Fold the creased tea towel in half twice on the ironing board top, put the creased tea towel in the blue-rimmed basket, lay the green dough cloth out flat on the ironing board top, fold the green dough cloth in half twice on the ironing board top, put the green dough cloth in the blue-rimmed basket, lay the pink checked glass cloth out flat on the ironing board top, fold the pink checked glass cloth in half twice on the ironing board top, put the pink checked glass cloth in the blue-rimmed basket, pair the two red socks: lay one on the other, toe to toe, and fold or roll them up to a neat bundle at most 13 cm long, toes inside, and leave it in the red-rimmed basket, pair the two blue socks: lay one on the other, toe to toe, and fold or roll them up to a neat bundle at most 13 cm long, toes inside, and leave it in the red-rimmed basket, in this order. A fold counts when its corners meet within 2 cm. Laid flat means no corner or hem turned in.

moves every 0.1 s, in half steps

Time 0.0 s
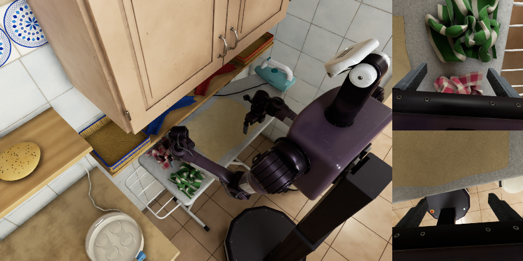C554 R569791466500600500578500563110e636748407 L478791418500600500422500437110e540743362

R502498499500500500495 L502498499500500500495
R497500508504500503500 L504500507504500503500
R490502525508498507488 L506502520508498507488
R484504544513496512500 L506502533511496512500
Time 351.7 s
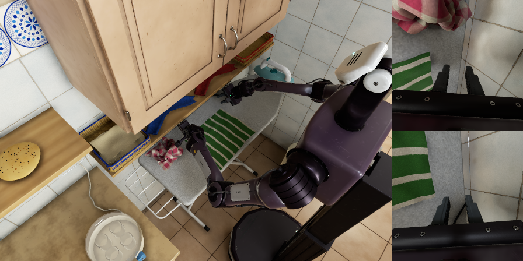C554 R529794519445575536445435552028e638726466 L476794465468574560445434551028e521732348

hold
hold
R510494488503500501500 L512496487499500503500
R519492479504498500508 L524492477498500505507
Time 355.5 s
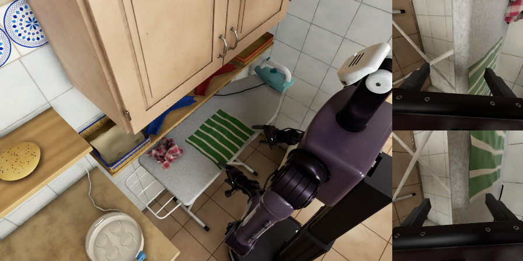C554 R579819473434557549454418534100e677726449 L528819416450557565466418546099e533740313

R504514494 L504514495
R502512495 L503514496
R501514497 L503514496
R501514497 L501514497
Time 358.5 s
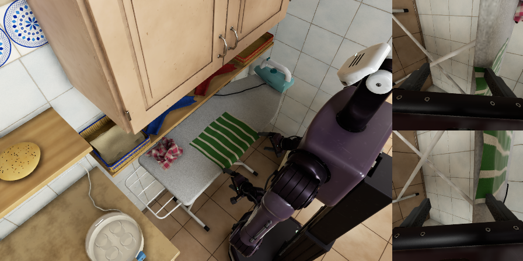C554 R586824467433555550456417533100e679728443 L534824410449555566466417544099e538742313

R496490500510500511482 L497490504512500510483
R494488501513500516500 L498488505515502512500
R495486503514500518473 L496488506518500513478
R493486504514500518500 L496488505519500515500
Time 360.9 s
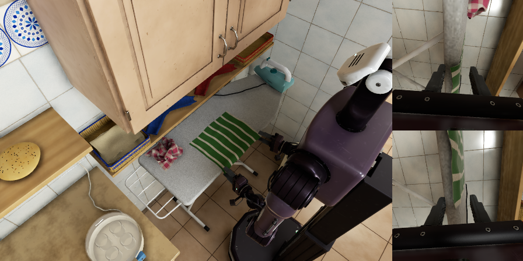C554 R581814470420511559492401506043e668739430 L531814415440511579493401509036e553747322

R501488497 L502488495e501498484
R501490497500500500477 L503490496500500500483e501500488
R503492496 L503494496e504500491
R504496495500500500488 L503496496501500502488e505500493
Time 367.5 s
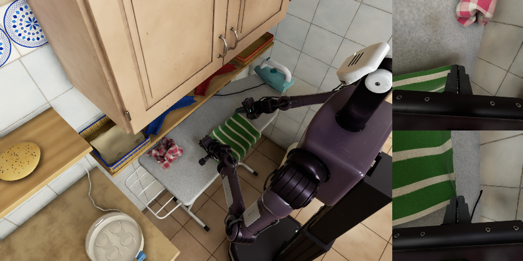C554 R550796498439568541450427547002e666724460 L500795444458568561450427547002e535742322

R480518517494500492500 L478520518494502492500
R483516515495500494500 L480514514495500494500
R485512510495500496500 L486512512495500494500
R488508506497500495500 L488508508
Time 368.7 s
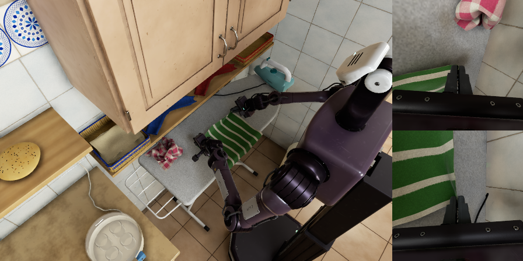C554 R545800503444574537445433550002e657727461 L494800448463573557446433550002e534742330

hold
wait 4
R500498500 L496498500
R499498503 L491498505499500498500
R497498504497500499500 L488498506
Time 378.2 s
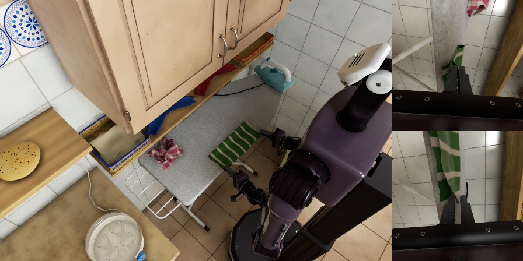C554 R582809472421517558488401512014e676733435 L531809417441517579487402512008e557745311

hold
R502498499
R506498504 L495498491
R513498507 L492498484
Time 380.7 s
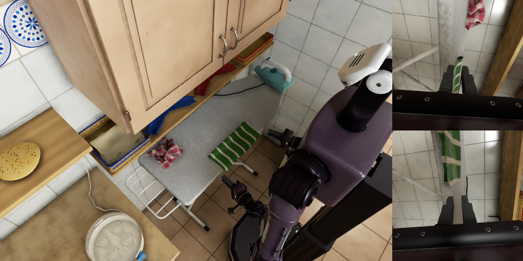C554 R594809471421517559489402513014e682730434 L527809403441517579488402512014e553741300

R504500494489502510500 L497498495
R504500494488504511505 L499500494
R504500494484504513500 L499500494501500502500
R504500491480504514500 L496500493501500502504
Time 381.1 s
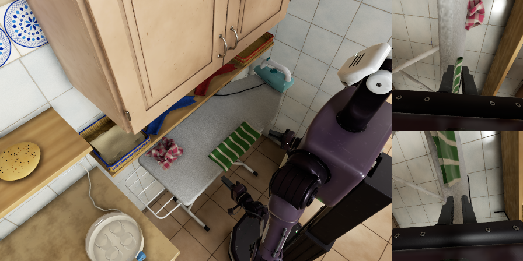C554 R594809470421517559497403524016e682730432 L527809402441517579488401512014e553741300

R504500491478506518500 L496500493
R504500494476506519505 L498500492
R504500494474506520500 L498500492
R503500489474506520500 L496498493
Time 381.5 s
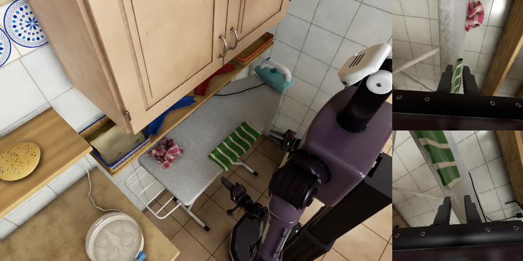C554 R595809469421516559512410541024e683731429 L526809401441517579488401512018e553741299

R504502491475508522500 L496498493501500502500
R503502492475508522505 L498500492501500502504
R503502492476506519500e499502494 L498500492
R501500493476506519500 L495500491
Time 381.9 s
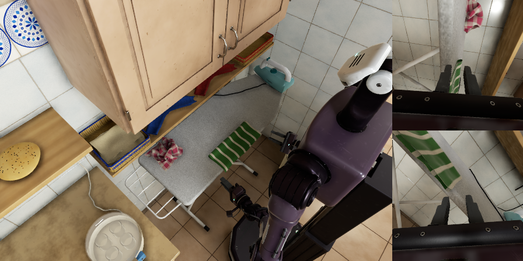C554 R596810467422516561529423557029e683731426 L525809399441516579489401512022e553741299

R501500493477506521500 L495500491
R500502491475506522505 L496500493503500501500
R500502491475506522500 L496500493
R501502493476506519500 L496500493500500500505
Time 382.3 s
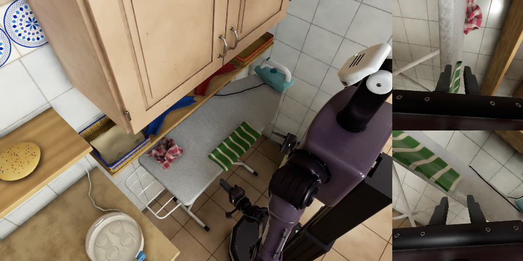C554 R596810466422514561543441568034e682732423 L524809398440515579489401510022e552741298

R501502493476506519500 L496500493
R499502494475504522505 L498500492501500502500
R499502494475504522500 L498500492
R499502494475506522500 L497500495
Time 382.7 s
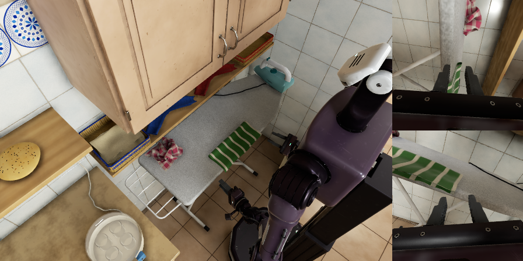C554 R595811465423514562554463576039e682733420 L524809396440514579490401511027e552740298

R499502494475506522500 L496498493
R500502496477506521505 L496498493500500500504
R497502495477506521500 L496500493
R498500496475506522500 L496500493501500502500
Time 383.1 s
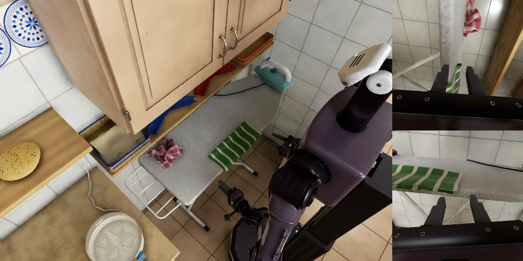C554 R595812464423513563562487578044e681734416 L523809395440514579490401510031e552740297

R498500496474504520500 L496500493
R498502496478504518500 L499500494
R499502498488504511500 L500500496
R502500499496502505500
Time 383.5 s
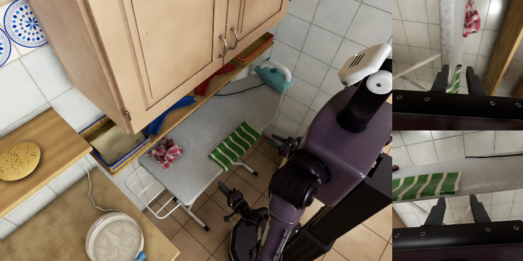C554 R594812463424513564565508576044e681734413 L522809394440514579491401510031e552740297

L499498498
hold
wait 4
L501500502
hold
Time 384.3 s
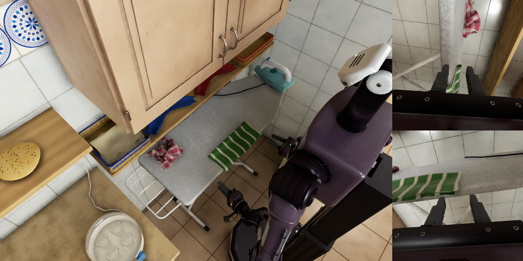C554 R595812463424513564565509576044e681734413 L522809394440514579491401510031e552740297

hold
L501498497
R499500498496500505500 L500498496
R498500496485502514500 L499500494
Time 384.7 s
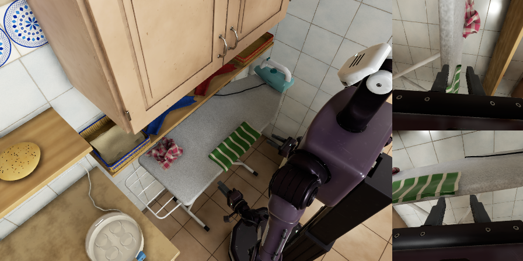C554 R594812463424513563565513575044e681734413 L522809394440514579491401510031e552740297

R498500496477504521506 L497500495501500502504
R498502496475506522500 L496500493
R496502497477506521500e492504493 L496500493
R496502497477506521500 L496500493
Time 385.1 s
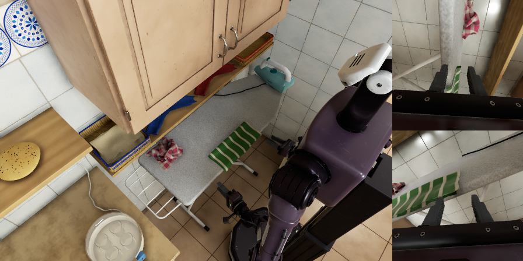C554 R594813463424512564563537568050e680735410 L521809393440513579491401510035e552739296

R497502499475504522500 L496500493
R499502498475504522500 L498500492
R497502499476504523500 L498500492501500502504
R497502499478504523500 L496500493
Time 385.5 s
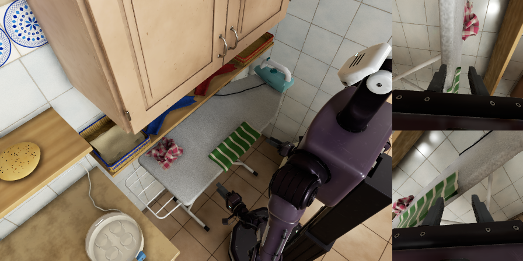C554 R593814463424511565557560556050e678736408 L520810391440512579492401510039e551739296

R496500500477506521500 L496500493
R496502502475506522500 L498500492
R496502502475504522500 L499500494
R495502503477504521500 L497500495
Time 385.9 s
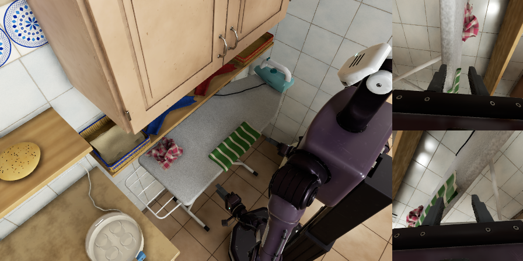C554 R592814463425511565547578541050e677736405 L519810390440512579492401510039e551739295

R495500503478504523500 L496498493501500502505
R495500503476504523500 L496498493
R495500503475504522500 L497500495
R495500503477504521500 L499500494
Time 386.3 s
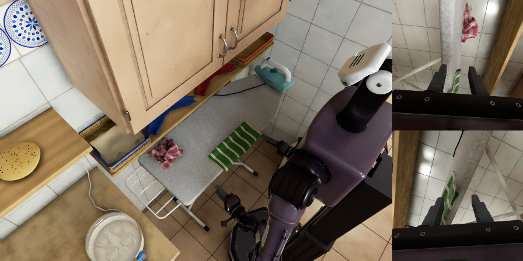C554 R590814464426510566534591524050e675737403 L518810389440512579493401509042e551739295

R496502505478504523500 L498500492
R494502505476504523500 L496500493
R492500506476504523500 L496500493501500502506
R492500506478504523500 L496500493
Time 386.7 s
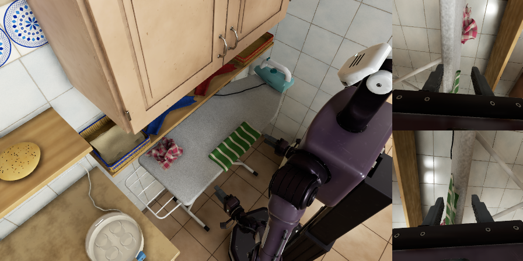C554 R589815466426509567517598506050e673738400 L518810387440511579493401509050e551738294

R491500509479504520500 L499500494
R489500510481504516500 L499500494
R487498514489502510500 L499500494
R484500517496500505500e492508515 L498498496
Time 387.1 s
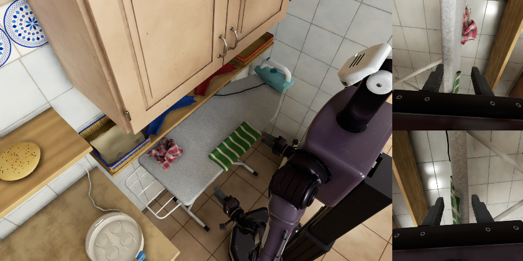C554 R586815468427509567506600494050e671739400 L517810386440511579494401509050e551738294

R482500518e491508518 L498498496501500502500
R482498518
R488498513
hold
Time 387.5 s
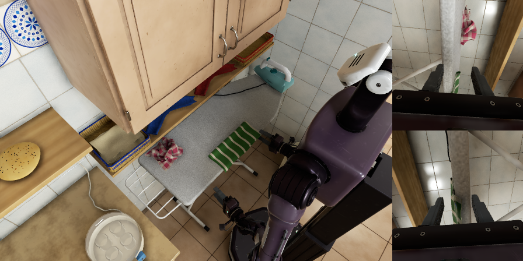C554 R582815472426509567506600494050e669741403 L517810386440510579494401509050e551738294

hold
hold
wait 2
R503500501
hold
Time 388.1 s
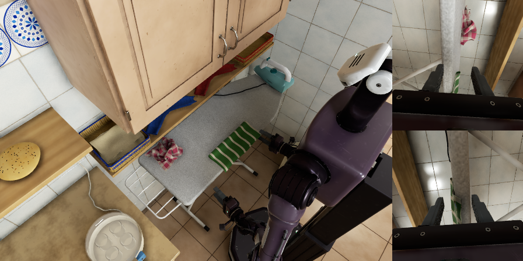C554 R582815472427509567506600494050e669741403 L517810386440510579494401508050e551738294

hold
hold
R500494500500500500492
R501490502500500500484
R500490500
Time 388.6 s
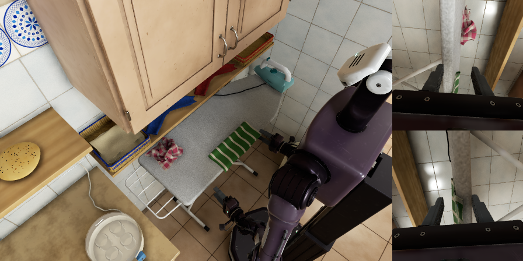C554 R582814472427509567506600494050e669740403 L517810386440510579494401508050e551738294

R502490499500500500476
R502490499
R502492499
hold
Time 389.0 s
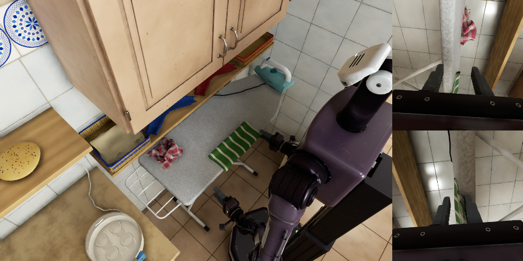C554 R582812472427509567506600494026e671740403 L517810386440510579494401508050e551738294

hold
R502498499500500500488
hold
R502500499500500500486
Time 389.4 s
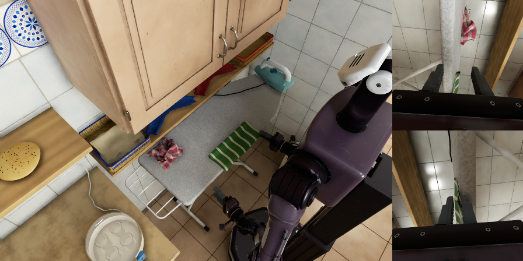C554 R582812472427509567506600494014e671739403 L517810386440510579494401508050e551738294

R501504497
R501508497
R502506499
hold
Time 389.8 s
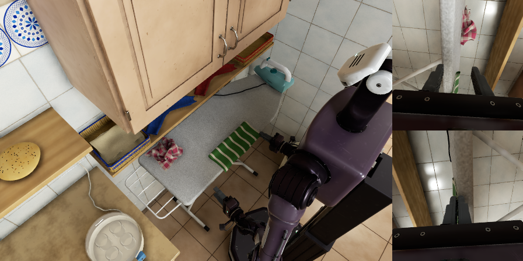C554 R583813472427509567506600494002e670740403 L517810386440510579494401508050e551738294

R502500499
hold
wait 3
R499492498504500498500
R498484496504500495500
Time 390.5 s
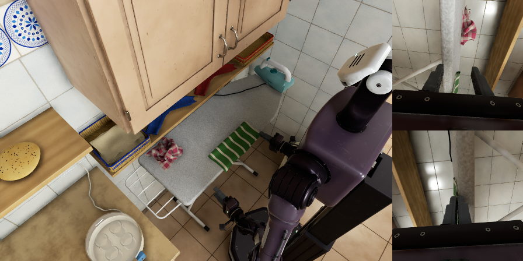C554 R582812472427509567507600495002e670740402 L517810386440510579494401508050e551738294

R498480496508500494500
R498478496513498491500
R497478495514498488500
R495478494518498486500
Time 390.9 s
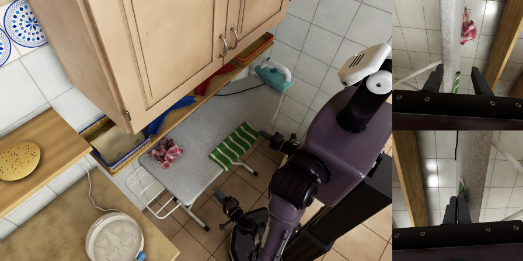C554 R581807471427508567515599504002e673738403 L517810386440510579494401508050e551738294

R495476494521498485500
R492474493523498484500
R489472492522498482500
R487470493522498482500
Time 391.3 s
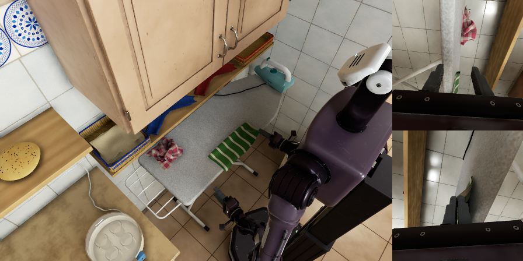C554 R579802469427507568528594521002e676737404 L517810386440510579494401508050e551738294

R487470491524498481500
R487472491524500481500e507498514
R486474489524498481500e505498515
R483474488525498483500e503498510
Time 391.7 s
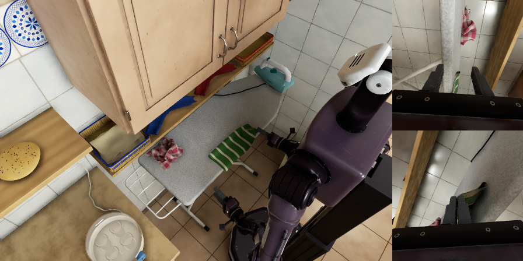C554 R576796467427505568541583538002e678736406 L517810386440510579494401508050e551738294

R481474489525498483500
R481474489524498481500
R479476486522500482500
R479476486525500483500
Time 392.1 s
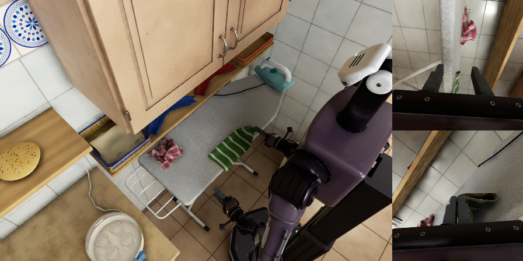C554 R571790465427503568551568553002e678736408 L517810386440510579494401508050e551738294

R477476485525500483500
R476476483524500481500
R475476481524500481500
R474478480525500483500
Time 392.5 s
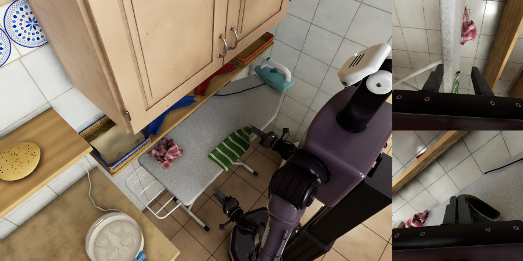C554 R565785461427501568560548564002e676737409 L517810386440510579494401508050e551738294

R472482481523500484500
R472484481523500484500
R472486481524498481500
R475488481524500481500
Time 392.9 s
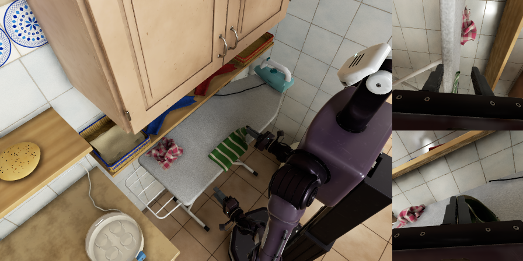C554 R558782457426498568565527571002e672739409 L517810386440510579494401508050e551738294

R475488481524500481500
R474492480524500481500
R474492480522502482500
R477492480520502483500
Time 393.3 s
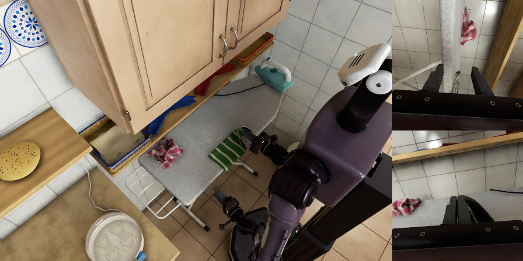C554 R552780453427497568568504573002e668742409 L517810386440510579494401508050e551738294

R487494488512500489500
hold
R502500499
R502500499500500500500
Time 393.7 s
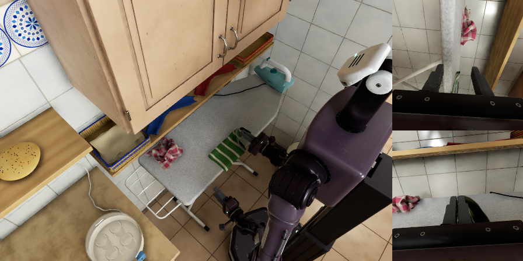C554 R551780452426497568568500574002e666742409 L517810386440510579494401508050e551738294

L502500499
R501498497503500496500
R488498490512500489500
R478498482520500486500
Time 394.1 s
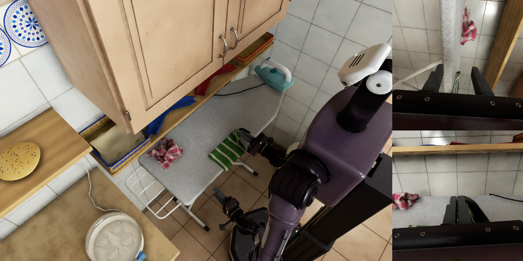C554 R549780450426497568567491573002e665743409 L517810386440510579494401508050e551738294

R470500477522500482500
R469502475524500481500
R468508473524498481500 L502498499
R468512473524498481500
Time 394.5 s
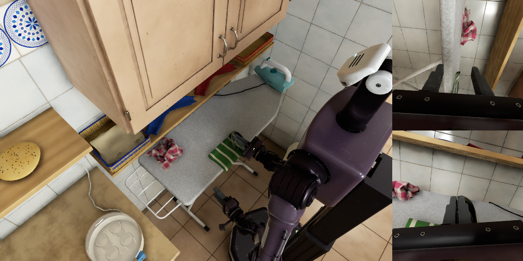C554 R541781445425495566564468570002e658745408 L517810386440510579494401508050e551738294

R468516473524498481500
R468518473521498480500
R470520472520498478500
R472524472520498478500
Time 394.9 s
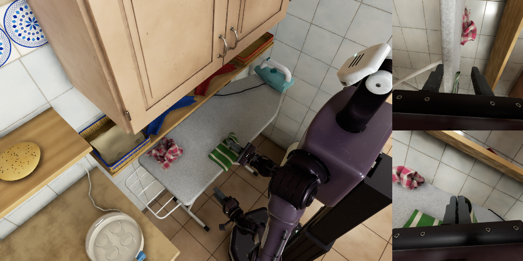C554 R534786439424496565556447563002e650747406 L517810386440510579494401508050e551738294

R473526469520496478500
R474528471520496477500
R477528473517496476500
R481528476518496478500
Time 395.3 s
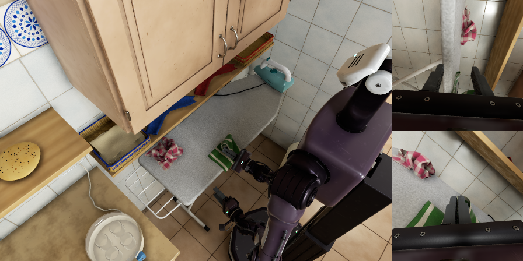C554 R528792432421500562544429556002e642747404 L517810385440510579494401508050e551738294

R486528480518496478500
R486524482517496476500
R487524484519496475500
R490524485519496475500
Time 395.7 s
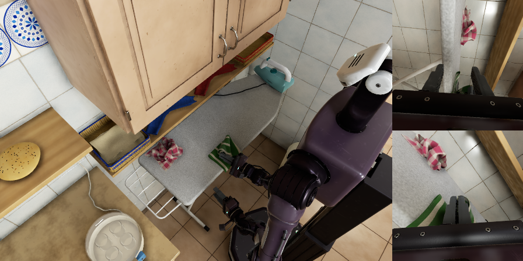C554 R524798428420506560527415545002e637747403 L517810386440510579494401508050e551738294

R495520487517496476500
R497518486515496477500
R501518484514496475500e494502510
R504514482516494474500e497502511
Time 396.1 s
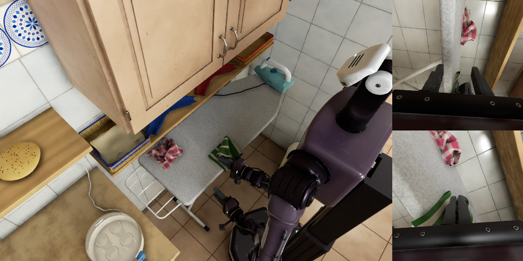C554 R523803425420515559509407535002e634747404 L517810386440510579494401508050e551738294

R507514483516494474500e502500504
R511514481515496477500e502500499
R513512482514496479500
R514510484513498482500
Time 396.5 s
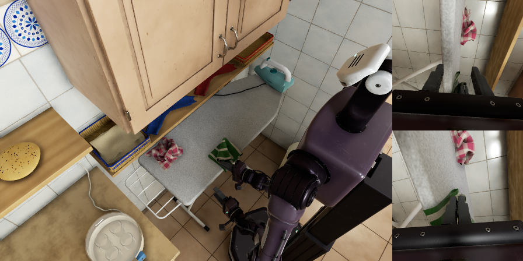C554 R525806421422522558491403524002e635747405 L517810386440510579494401508050e551738294

R515510486513498486500
R515508486513498491500
R513506486510498493500
R510504488508500494500
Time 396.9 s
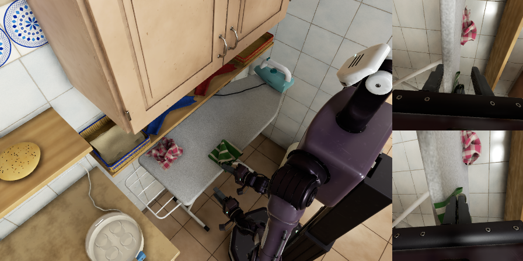C554 R528808418423523559483403515002e635747403 L517810385440510579494401508050e551738294

R508502494
hold
hold
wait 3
R504500503
